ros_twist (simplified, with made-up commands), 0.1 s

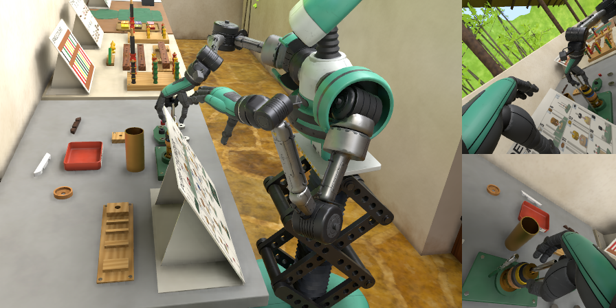R 477 -114 985, 0 1 -100, 96 -26 0, 37, tips 15 21 124, 24 73 125, 6 73 125, -10 40 66, -22 39 59. L 410 206 1118, 31 -52 -80, -41 69 -60, 96, tips 15 12 123, 21 -106 124, 4 -106 125, -13 -107 122, -28 -104 102. Base. Camera 584 1169 1536, -20 -86 -46, -98 19 7

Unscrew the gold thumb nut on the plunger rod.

right_twist: {linear: {x: -0.004, y: -0.001, z: -0.044}, angular: {x: 0.00, y: 0.00, z: 0.00}}
right_gripper: {position: 0.037}
right_thumb: {thumb_x: 0.000, thumb_y: 0.000, thumb_z: 0.000}
right_index: {index_x: 0.000, index_y: 0.000, index_z: 0.000}
right_middle: {middle_x: 0.000, middle_y: 0.000, middle_z: 0.000}
right_ring: {ring_x: 0.000, ring_y: 0.000, ring_z: 0.000}
right_little: {little_x: 0.000, little_y: 0.000, little_z: 0.000}
left_twist: {linear: {x: 0.000, y: 0.000, z: 0.000}, angular: {x: 0.00, y: 0.00, z: 0.00}}
left_gripper: {position: 0.096}
left_thumb: {thumb_x: 0.000, thumb_y: 0.000, thumb_z: 0.000}
left_index: {index_x: 0.000, index_y: 0.000, index_z: 0.000}
left_middle: {middle_x: 0.000, middle_y: 0.000, middle_z: 0.000}
left_ring: {ring_x: 0.000, ring_y: 0.000, ring_z: 0.000}
left_little: {little_x: 0.000, little_y: 0.000, little_z: 0.000}
cmd_vel: {linear: {x: 0.000, y: 0.000}, angular: {z: 0.00}}
